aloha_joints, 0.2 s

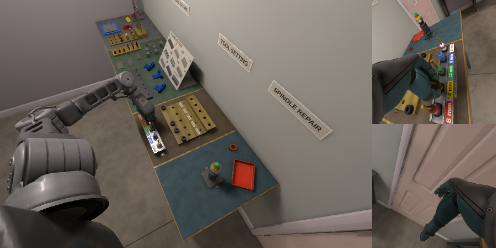R joints -1 70 49 135 85 -107 31, 345 -400 484, 0 0 -100, 100 0 0, 96, tips 15 -12 123, 21 106 124, 4 106 125, -13 107 122. L joints -42 50 41 83 99 -82 -98, 247 612 67, 0 0 -100, -50 87 0, 22, tips 15 -28 124, 24 -65 125, 6 -65 125, -10 -42 57. Torso joints 689. Base. Head 63 56. Camera 192 64 783, 25 50 -83, 89 -45 0
[-0.729, 0.869, 0.709, 1.449, 1.736, -1.429, -1.706, 0.23, 0.015, -0.028, 0.124, 0.024, -0.065, 0.125, 0.006, -0.065, 0.125, -0.010, -0.042, 0.057, -0.021, 1.224, 0.856, 2.362, 1.489, -1.873, 0.537, 1.00, 0.015, -0.012, 0.123, 0.021, 0.106, 0.124, 0.004, 0.106, 0.125, -0.013, 0.107, 0.122, 0.689, 0.000, 0.000, 0.000, 1.104, 0.976]

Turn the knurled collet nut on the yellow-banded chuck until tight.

[-0.777, 0.761, 0.787, 1.553, 1.675, -1.288, -1.458, 0.26, 0.015, -0.026, 0.124, 0.024, -0.066, 0.125, 0.006, -0.067, 0.125, -0.010, -0.042, 0.057, -0.021, 1.223, 0.857, 2.362, 1.489, -1.874, 0.537, 1.00, 0.015, -0.012, 0.123, 0.021, 0.106, 0.124, 0.004, 0.106, 0.125, -0.013, 0.107, 0.122, 0.689, 0.000, 0.000, 0.000, 1.103, 0.976]
